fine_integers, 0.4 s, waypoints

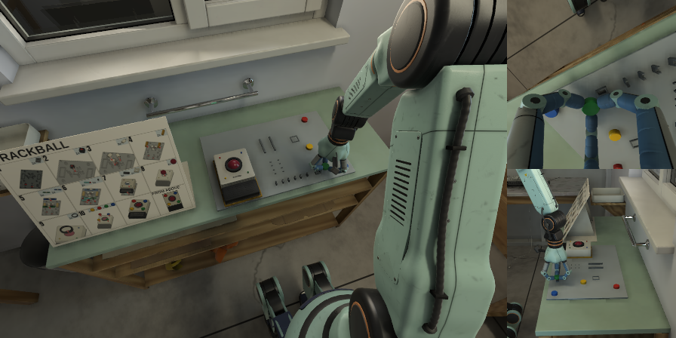R 389 -173 34, -1 0 -100, 84 55 -1, 21, tips 0 -20 132, 16 9 133, -16 9 132. Base. Head -17 57. Camera 46 189 698, 52 -16 -84, -30 -95 0
38871,-17303,3431,-14920,-27598,56,2133,0,-1976,13183,1551,860,13263,-1597,935,13213,0,0,0,-3014,9987

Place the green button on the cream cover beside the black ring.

40854,-6141,5197,-24858,-19169,120,649,0,-1702,13056,1101,625,12948,-1201,673,12932,50,-41,-1,-3014,9983
